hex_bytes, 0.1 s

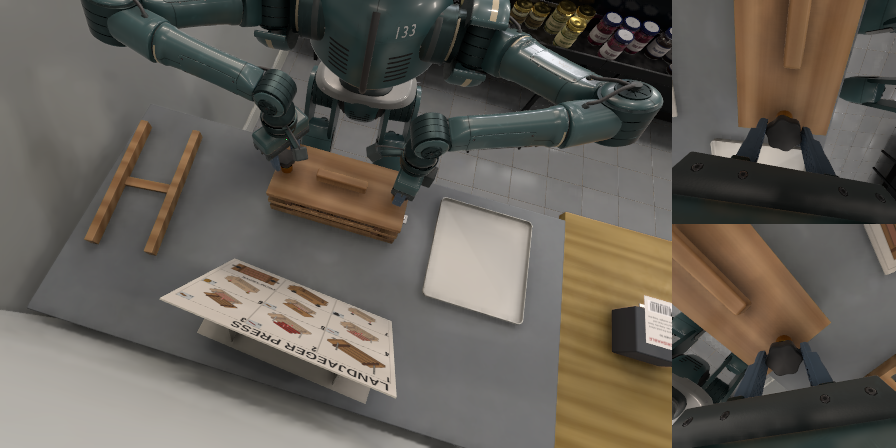R -77 694 423, 1 100 -1, -73 0 -69, 45. L 187 693 347, 1 100 0, 39 0 92, 45. Base. Camera 835, 5 93 36, 100 -6 0

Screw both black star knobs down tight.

800800800800800800A638008008008018008C8A65800800800
